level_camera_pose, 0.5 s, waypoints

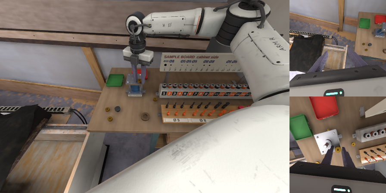R -29 356 415, 0 100 0, 91 0 -41, 34. L -447 164 125, -14 87 48, 96 -1 29, 85. Base. Head -26 50. Camera 489, 0 77 64, 100 0 0
R493589354500600500591500459034 L388541281486587548596499529085 B500500500 E500500

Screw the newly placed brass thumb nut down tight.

R493589354500600500578500562034
